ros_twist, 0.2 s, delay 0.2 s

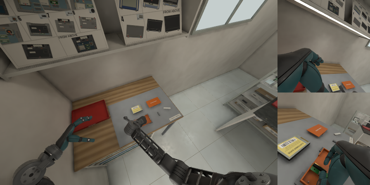R 483 -161 33, 22 0 -97, 14 -99 3, 10, tips 18 28 106, 18 62 108, 6 43 71, -10 40 63. L 458 136 340, 0 -84 -54, -99 8 -13, 96, tips 15 12 123, 21 -106 124, 4 -106 125, -13 -107 122. Base. Camera 227 -31 833, 55 -25 -80, -42 -91 0

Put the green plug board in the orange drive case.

right_twist: {linear: {x: 0.000, y: 0.012, z: -0.023}, angular: {x: -0.01, y: 0.00, z: -0.08}}
right_gripper: {position: 0.005}
right_thumb: {thumb_x: 0.000, thumb_y: 0.028, thumb_z: 0.001}
right_index: {index_x: 0.006, index_y: -0.018, index_z: -0.003}
right_middle: {middle_x: 0.000, middle_y: -0.001, middle_z: 0.015}
right_ring: {ring_x: 0.000, ring_y: 0.000, ring_z: 0.011}
left_twist: {linear: {x: 0.000, y: 0.000, z: 0.000}, angular: {x: 0.00, y: 0.00, z: 0.00}}
left_gripper: {position: 0.096}
left_thumb: {thumb_x: 0.000, thumb_y: 0.000, thumb_z: 0.000}
left_index: {index_x: 0.000, index_y: 0.000, index_z: 0.000}
left_middle: {middle_x: 0.000, middle_y: 0.000, middle_z: 0.000}
left_ring: {ring_x: 0.000, ring_y: 0.000, ring_z: 0.000}
cmd_vel: {linear: {x: 0.000, y: 0.000}, angular: {z: 0.00}}
